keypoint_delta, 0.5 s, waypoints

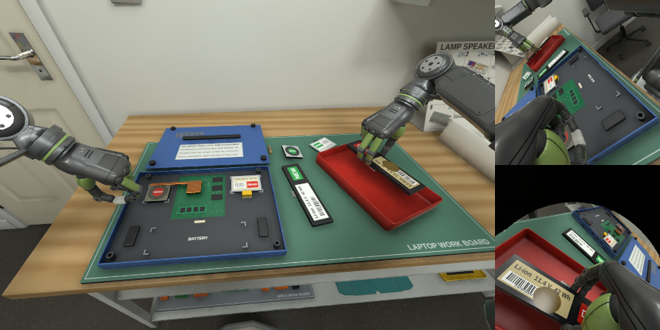R 342 353 412, 2 100 -5, -92 0 -40, 46, tips 15 13 125, 24 74 126, 6 74 125, -10 42 56, -22 41 51. L -269 352 263, 0 100 0, -100 0 -7, 10, tips 16 -29 107, 18 -63 109, 6 -45 63, -10 -43 56, -22 -42 51. Base. Head -7 43. Camera 1206, 0 68 73, 100 0 0

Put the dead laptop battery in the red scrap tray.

R498526498486500494514500506t503536491i497479494m499484495r500500500l500500500 L500500500510500501489500499t500491496i502511494m500501500r500500500l500500500 B500500500
